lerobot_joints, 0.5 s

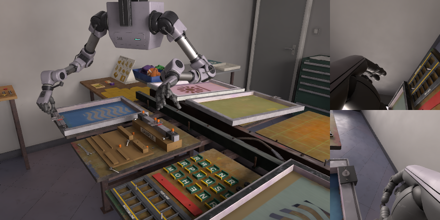R joints -20 40 111 43 -55 3, 365 -396 88, -14 11 -98, 97 20 -11, 0, tips 15 36 108, 22 55 109, 5 45 65, -12 42 58, -28 39 52. L joints -24 35 132 -10 -51 4, 427 413 282, 42 53 -74, -90 36 -26, 96, tips 15 12 123, 26 -105 124, 5 -106 125, -16 -106 122, -40 -102 103. Torso joints 707. Base. Camera 1361 842 668, -84 -40 -36, -43 90 0
{"right_j1.pos": -20.3, "right_j2.pos": 40.0, "right_j3.pos": 110.9, "right_j4.pos": 43.4, "right_j5.pos": -55.4, "right_j6.pos": 2.6, "right_grip.pos": 0, "right_thumb_x.pos": 15.4, "right_thumb_y.pos": 36.0, "right_thumb_z.pos": 108.4, "right_index_x.pos": 21.6, "right_index_y.pos": 55.3, "right_index_z.pos": 109.3, "right_middle_x.pos": 5.0, "right_middle_y.pos": 44.5, "right_middle_z.pos": 64.6, "right_ring_x.pos": -11.6, "right_ring_y.pos": 41.7, "right_ring_z.pos": 57.6, "right_little_x.pos": -27.6, "right_little_y.pos": 39.4, "right_little_z.pos": 52.0, "left_j1.pos": -23.9, "left_j2.pos": 35.2, "left_j3.pos": 132.2, "left_j4.pos": -10.4, "left_j5.pos": -51.4, "left_j6.pos": 3.9, "left_grip.pos": 100, "left_thumb_x.pos": 15.0, "left_thumb_y.pos": 12.0, "left_thumb_z.pos": 123.1, "left_index_x.pos": 25.9, "left_index_y.pos": -105.4, "left_index_z.pos": 124.4, "left_middle_x.pos": 5.0, "left_middle_y.pos": -106.2, "left_middle_z.pos": 125.3, "left_ring_x.pos": -16.1, "left_ring_y.pos": -106.3, "left_ring_z.pos": 121.7, "left_little_x.pos": -39.7, "left_little_y.pos": -102.0, "left_little_z.pos": 103.2, "t1.pos": 706.8, "forward.pos": 0.0, "left.pos": 0.0, "turn_left.pos": 0.0}

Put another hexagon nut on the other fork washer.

{"right_j1.pos": -27.4, "right_j2.pos": 46.7, "right_j3.pos": 112.1, "right_j4.pos": 54.8, "right_j5.pos": -50.0, "right_j6.pos": -5.5, "right_grip.pos": 0, "right_thumb_x.pos": 15.7, "right_thumb_y.pos": 40.1, "right_thumb_z.pos": 106.8, "right_index_x.pos": 21.6, "right_index_y.pos": 51.5, "right_index_z.pos": 107.2, "right_middle_x.pos": 5.0, "right_middle_y.pos": 44.6, "right_middle_z.pos": 64.6, "right_ring_x.pos": -11.5, "right_ring_y.pos": 41.7, "right_ring_z.pos": 57.5, "right_little_x.pos": -27.1, "right_little_y.pos": 38.6, "right_little_z.pos": 52.8, "left_j1.pos": -23.8, "left_j2.pos": 34.9, "left_j3.pos": 132.2, "left_j4.pos": -10.5, "left_j5.pos": -51.5, "left_j6.pos": 3.6, "left_grip.pos": 100, "left_thumb_x.pos": 15.0, "left_thumb_y.pos": 12.0, "left_thumb_z.pos": 123.1, "left_index_x.pos": 25.9, "left_index_y.pos": -105.4, "left_index_z.pos": 124.4, "left_middle_x.pos": 5.0, "left_middle_y.pos": -106.2, "left_middle_z.pos": 125.3, "left_ring_x.pos": -16.1, "left_ring_y.pos": -106.3, "left_ring_z.pos": 121.7, "left_little_x.pos": -39.7, "left_little_y.pos": -102.0, "left_little_z.pos": 103.2, "t1.pos": 706.8, "forward.pos": 0.0, "left.pos": 0.1, "turn_left.pos": 0.0}
